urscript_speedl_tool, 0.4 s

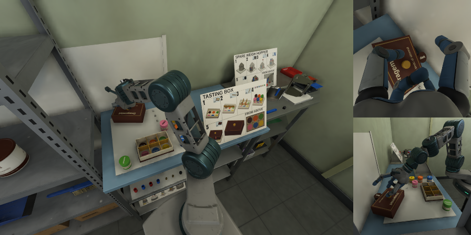R -302 549 664, -33 73 60, 88 0 48, 59, tips 0 -39 157, 83 0 158, 0 39 157, 24 0 102. Base. Camera 672, 0 71 70, 100 -1 0

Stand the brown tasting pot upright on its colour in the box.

speedl(in_tool([-0.050, 0.001, 0.049, 0.00, 0.00, 0.00]), a=5)
rq_move(161)
set_thumb([0.000, 0.000, 0.000])
set_index([0.000, 0.000, 0.000])
set_middle([0.000, 0.000, 0.000])
set_ring([-0.001, 0.000, -0.003])
set_base([0.000, 0.000, 0.000])
